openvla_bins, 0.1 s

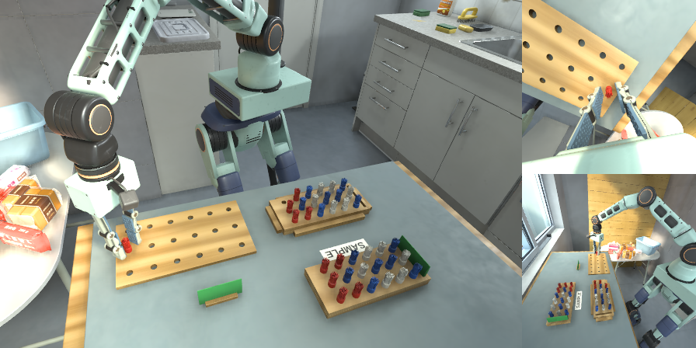R -270 135 632, -3 78 62, -44 55 -71, 30. Base. Camera 563, 4 -78 -63

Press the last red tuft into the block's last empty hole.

128 128 128 128 128 128 0 128 128 128
